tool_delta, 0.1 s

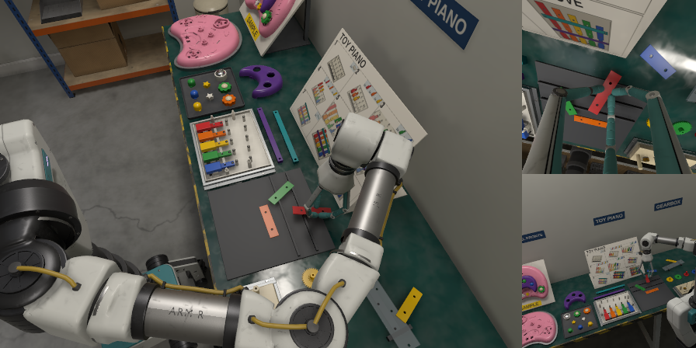R 109 779 427, -17 99 0, 2 0 -100, 13, tips 0 -17 199, 7 9 198, -5 9 197. Base. Camera 812, -4 82 58, 100 5 0

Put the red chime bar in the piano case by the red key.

R500499491500500500487t500510497i497493498m504492498
